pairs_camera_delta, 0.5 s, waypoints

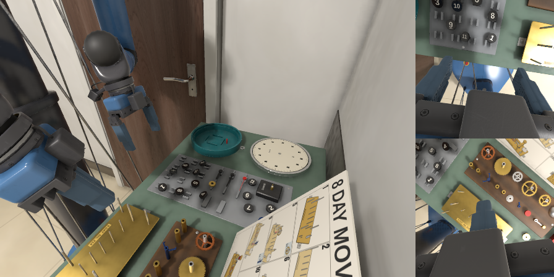R -160 91 315, 43 63 65, 42 50 -76, 0. L -175 -8 562, 26 86 44, -43 51 -74, 94. Base. Camera 477, -2 -83 -56

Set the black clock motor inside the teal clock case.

R: position x=-1 y=-1 z=+1 rotation rx=-0.1 ry=+0.1 rz=-0.1 | L: position x=-1 y=-1 z=+1 rotation rx=-0.1 ry=+0.1 rz=-0.1 | base forward=+19 left=-5 turn_left=+0.5
